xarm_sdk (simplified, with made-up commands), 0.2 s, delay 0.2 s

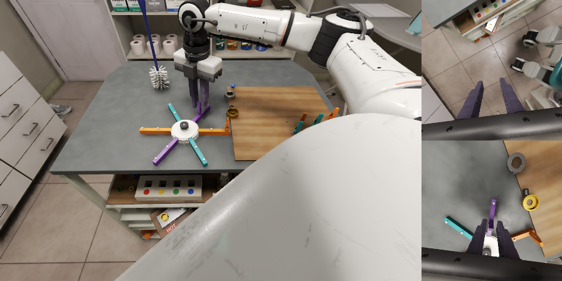R 508 -350 57, 0 0 -100, -96 -28 0, 24. L 359 180 178, 0 0 -100, -88 -48 0, 40. Base. Head -42 50. Camera 127 -52 457, 47 -43 -77, -67 -74 0
right.set_servo_cartesian([508.4, -350.1, 56.7, 179.9, 0.0, -73.8])
right.set_gripper_position(157)
left.set_servo_cartesian([359.1, 179.9, 177.6, 179.8, 0.0, -61.2])
left.set_gripper_position(266)
base.move(0.0, 0.0, 0.0)
head.move(-42.2, 50.3)

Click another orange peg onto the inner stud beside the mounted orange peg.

right.set_servo_cartesian([502.2, -355.9, 92.7, 180.0, 0.1, -73.7])
right.set_gripper_position(177)
left.set_servo_cartesian([359.3, 180.0, 177.3, 179.8, 0.0, -61.2])
base.move(-0.2, 0.0, 0.0)
head.move(-42.1, 50.3)
